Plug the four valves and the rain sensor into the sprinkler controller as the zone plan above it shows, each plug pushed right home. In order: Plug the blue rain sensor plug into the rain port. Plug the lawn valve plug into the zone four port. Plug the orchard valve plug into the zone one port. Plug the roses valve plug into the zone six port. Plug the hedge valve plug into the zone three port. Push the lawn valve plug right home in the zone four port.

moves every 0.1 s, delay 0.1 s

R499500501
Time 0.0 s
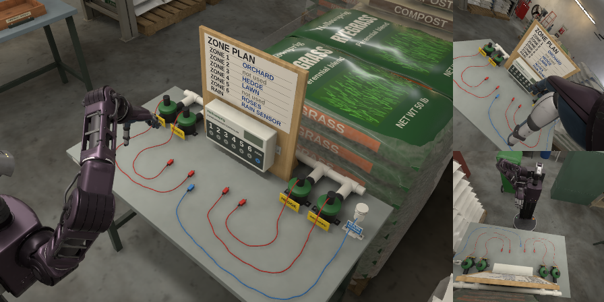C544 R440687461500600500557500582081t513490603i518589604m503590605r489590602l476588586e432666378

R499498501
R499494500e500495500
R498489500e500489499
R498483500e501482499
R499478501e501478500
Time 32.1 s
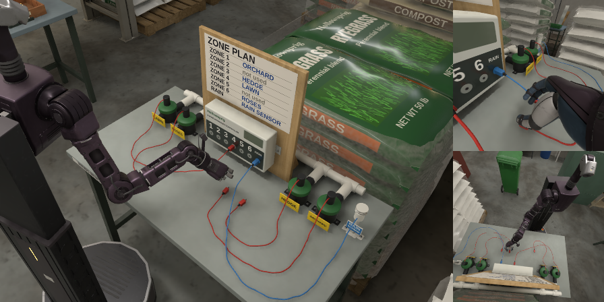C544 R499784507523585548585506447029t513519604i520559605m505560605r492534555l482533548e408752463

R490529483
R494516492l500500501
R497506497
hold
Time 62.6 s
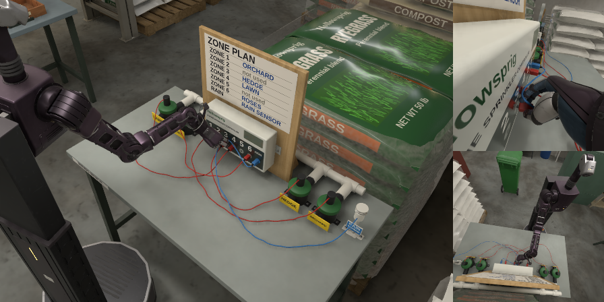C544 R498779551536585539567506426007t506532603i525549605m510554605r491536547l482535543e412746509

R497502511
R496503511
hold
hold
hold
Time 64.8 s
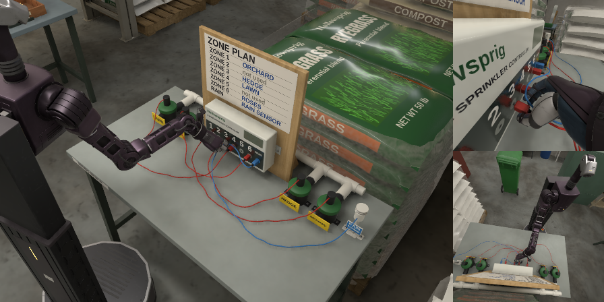C544 R497781549534582546575506434025t513521605i519558605m505558605r492534555l482533550e410750503

R498500501501502499500
R499499500m500499500
hold
hold
Rt500505500i500497500m500495500
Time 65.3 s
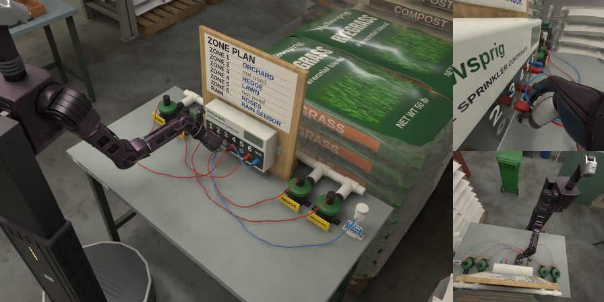C544 R497781549536581546574506433024t513521605i519558605m505558605r492534555l482533550e409749503

hold
Rt500505500i500496500m500495500
Rt500505500i500496500m500495500
Rt499500500i500496500m500495500
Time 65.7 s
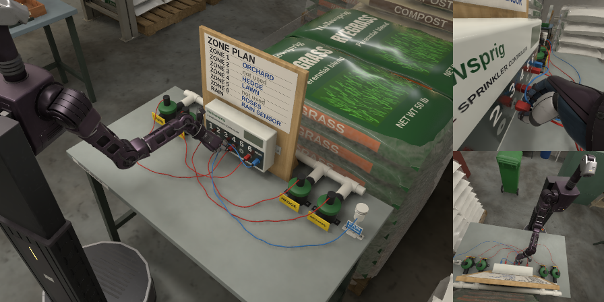C544 R497781549536581546574506433016t513525605i519554605m505552606r492534555l482533550e410749503

Ri500496500m500500499
Rt500500499i500495500m500500499
Ri500495500
Ri500494500
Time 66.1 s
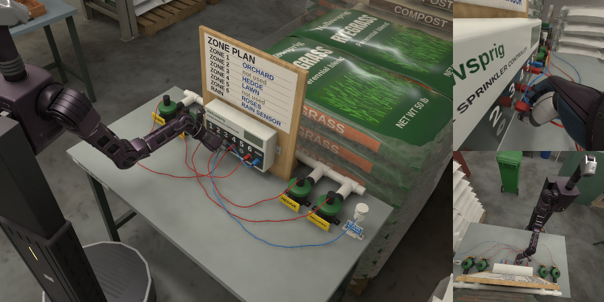C544 R497781549536581546574506433015t513524605i520551606m505552605r492534555l482533550e410749503

Ri500493499
Rt501510498i499494498m500496499r500500499
Rt502520493i498489495m499491496r500500498l500500498
Rt503528488i497485493m499488494r500500497l501500498
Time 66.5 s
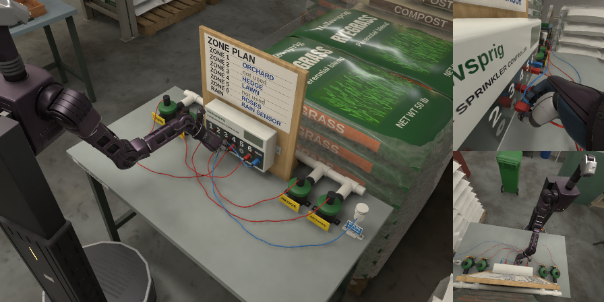C544 R497781549536581546574506433012t513526604i520550606m505550605r492534554l482533549e410749503

Rt503527489i497485494
R499498501500499500500r500500498l501500498
R501497502500498500500r500500498
R502497503500498500500m500488495r500500498l500500498
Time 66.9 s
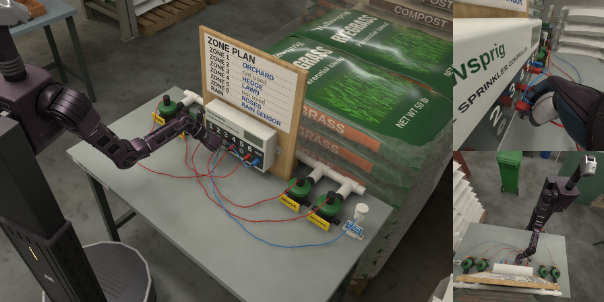C544 R497781549535581546574506433011t512527604i520550606m505550604r492534552l483533547e410749503

hold
R501498503t504526489i498484494r500500498l500500498
hold
hold
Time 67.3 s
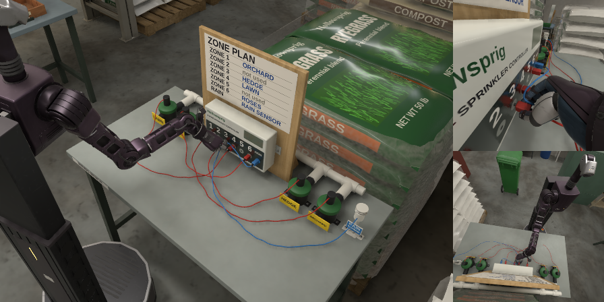C544 R497781549534582546575506434011t512527604i521549606m506550605r492533550l482533545e410749503

Rt504527489m499487494r500501498l500501499
R500499505t505530487i496483493m498486493
R501499507t505532485i495482492m498485493l500501499
R502499509m498484492r500501499l500501499
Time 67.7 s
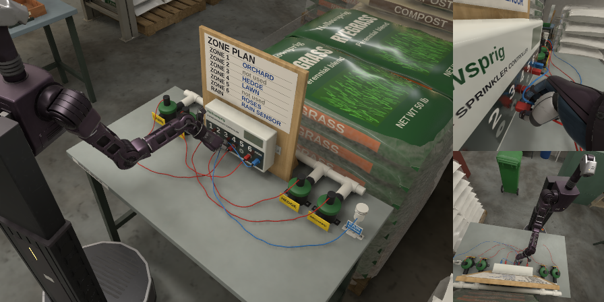C544 R497781549535582546575506434010t510527604i524548606m504550605r492534548l482534544e411749503

R502499509t506532484
hold
R500499508
Ri492484493r499501500
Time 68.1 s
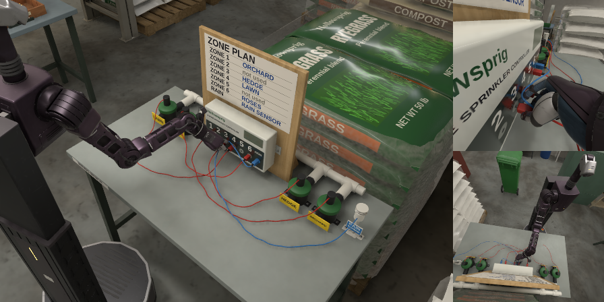C544 R498780550535582546574506433010t507527604i525547605m500550605r492535547l482535543e411749504

Rt509533484
R499500506t508529487i492486494m504486493
R499500504t507515495i494495497m504494497r500500503l501499503
R499500502t506499500i496506500m504504500r501497505l501498504
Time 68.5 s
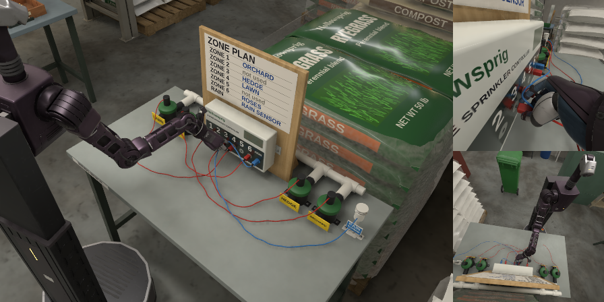C544 R498780550535581546575506434011t508527604i521549606m502551605r491536548l482535544e411749504

R499500501500500500500t505494500i499508499m503507500r500499504l500499504
R498501498500499500500t505493500i499508499m502507500e502502493
R496502495500498500500m502507501r500500502l500500501e502504487
R496502494500497500500t500498501i500502501l500500501e502504487
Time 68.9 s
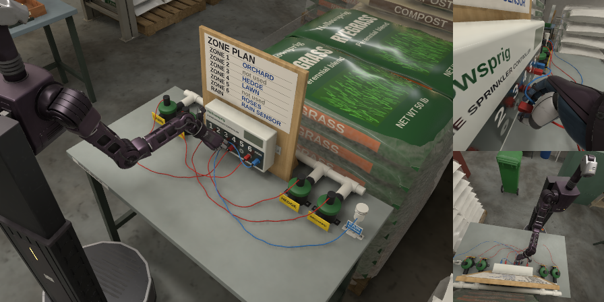C544 R497781550534581547576506435024t513521604i520558605m505557605r491534552l482533547e411750501

R498501497i500500501m501504501r500500502l500500501
Rr500500502l500500501
Rt500501500l500500501
hold
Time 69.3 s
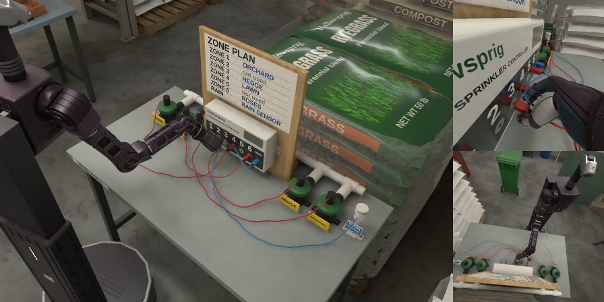C544 R496781549533581547577506436025t513521605i520558606m506559605r492534555l482533549e411750500

Rt500506500i500494500m500497501r500500501l501500501
Rm499496500
Rt500505500i500493500m499494500
Rt500502499i500493499m500494499
Rt500501499i500493499m500494499
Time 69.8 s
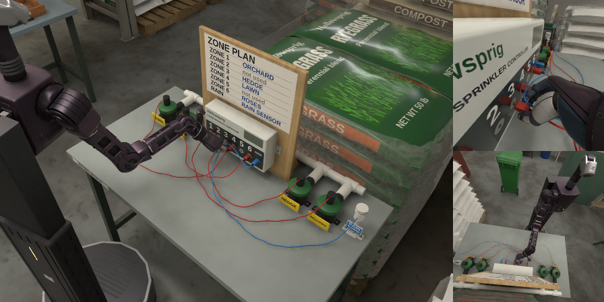C544 R497781549533581548577506436016t513525605i520553606m505554605r492534556l482533550e411750500

Ri500493500m500495500
Rt500501500i499498499m500498500
Rt501512497i498493497m500496498r500500499
Rt502523493i497488495m499491496r500500497l500500498
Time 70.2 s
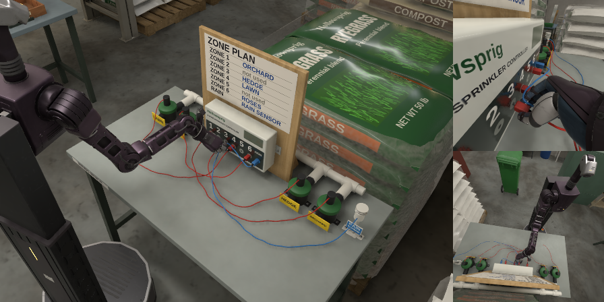C544 R497781549533581548577506436014t513523605i520550606m505550605r492534556l482533550e411750500

Rt503529488i497484494m499488494
hold
R500498502500499500500r500500498l501500498
R502497503t503527488r500500498
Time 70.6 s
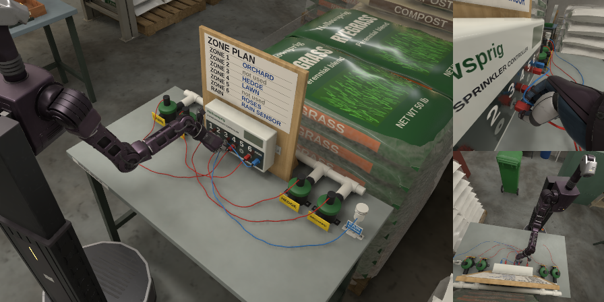C544 R497781549533581548577506436011t513526604i521550606m505549605r492534553l482533548e411750500

R502497504m499487493r500500498l500500498
hold
Rt504528488i496484493r500500498l500500498
hold
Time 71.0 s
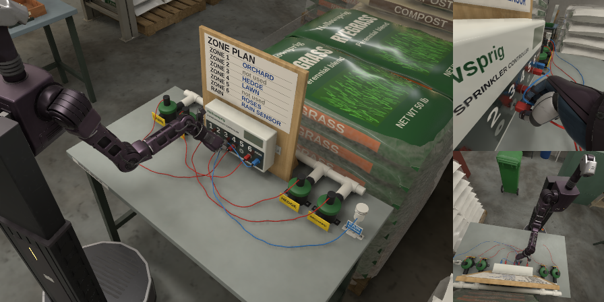C544 R497781549533582547577506436010t511527604i520549606m506550605r492534551l482533545e412750500

hold
Ri500483493m499487494r500501498l500501499
hold
hold
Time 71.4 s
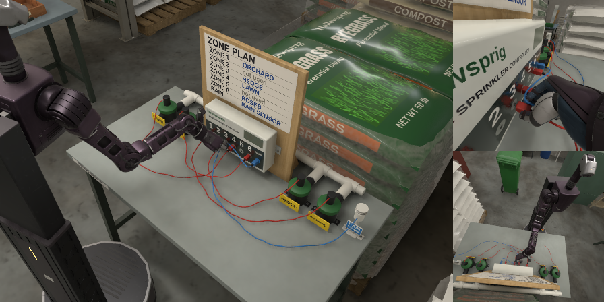C544 R497781549533582547577506436010t511527604i521549606m505550605r492534549l482534544e412750500

hold
hold
R500497506
R500497507t505529487i493485494m499485493r500501499l500501499e507499497
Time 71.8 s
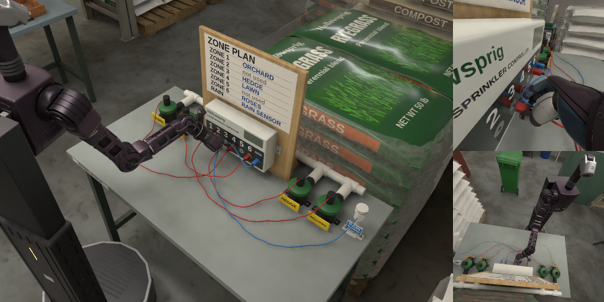C544 R497781549533582547577506436010t510526604i524548606m506550605r492534548l482534543e412750500

Re507499497
R500498507
hold
hold
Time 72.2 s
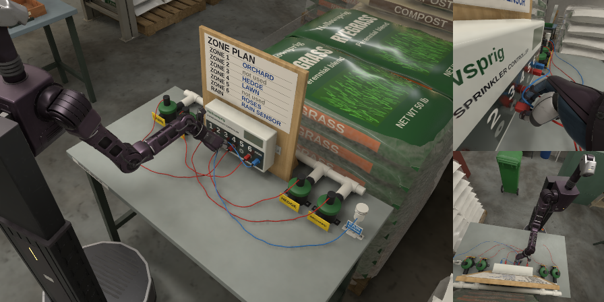C544 R497780549533582547576506436010t510526604i523548606m509549605r492535547l482535543e413750499

R501499508501500499500t506533484i493482492m495484492r499501500
R501499510501502499500
Rt506534484
hold
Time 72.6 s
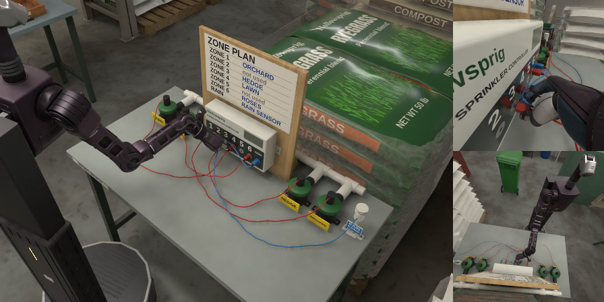C544 R498780549535582546574506434009t509527604i524547606m509549605r491536547l482535543e413749501

hold
hold
R500499510501501500500
R500499511501503500500
hold
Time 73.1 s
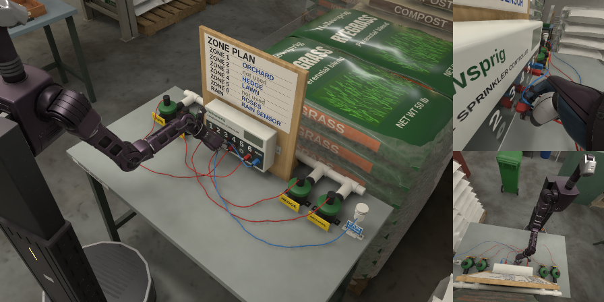C544 R498780549535582545573506432009t509527604i524547606m509550605r491536547l482535543e413749502

hold
hold
R500500511501501499500
R499500512501503499500
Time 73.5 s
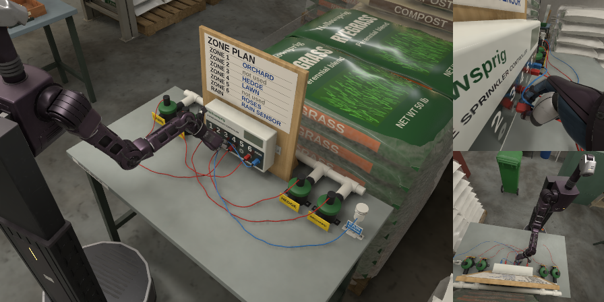C544 R498780549537582544571506430009t508528604i524547606m509551605r491536547l482535543e413749503

hold
hold
hold
R501499513501499500500
R501499514501500500500
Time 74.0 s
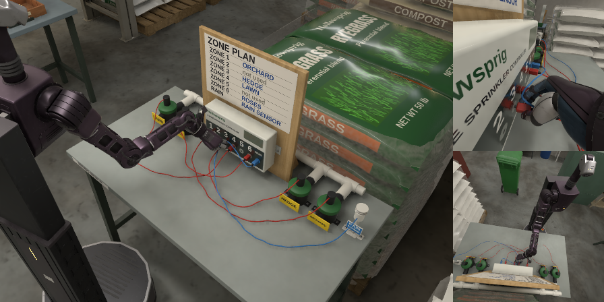C544 R497780549538582543569506428009t507528604i524547606m509551605r491536547l482535543e413748504

R501499514
hold
R500501513
hold
